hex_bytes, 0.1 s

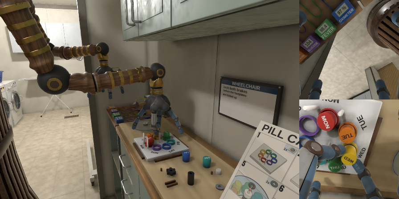R 26 371 834, -1 100 0, 25 0 97, 25, tips 0 -23 178, 120 0 176, 0 22 178, -117 0 177. L -293 257 1175, 0 100 0, 43 0 -90, 195, tips 0 110 179, 110 0 179, 0 -110 179, -110 0 179. Base. Camera 457, -1 25 97, 100 3 0

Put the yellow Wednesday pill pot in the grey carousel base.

7FD804831800800800F1880080080080080080080181481680F800803800800800800800800000800800800800800800800800800800800800800800800
